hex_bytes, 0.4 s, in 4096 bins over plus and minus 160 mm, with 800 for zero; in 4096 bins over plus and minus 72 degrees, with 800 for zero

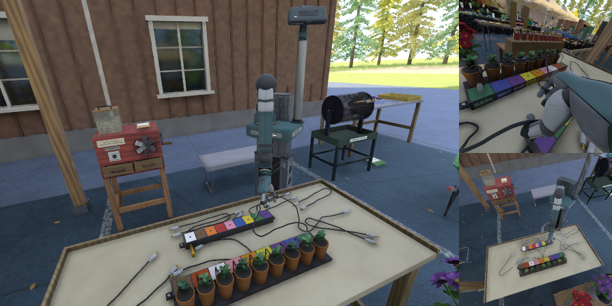R 167 604 859, 35 87 -34, -64 -4 -77, 27, tips 16 18 107, 16 76 108, 6 44 75. Base. Camera 712, -2 37 93, 100 5 0

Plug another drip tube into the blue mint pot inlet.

8D87FEACE8A86525C3B79800800800800800800800800800800800800
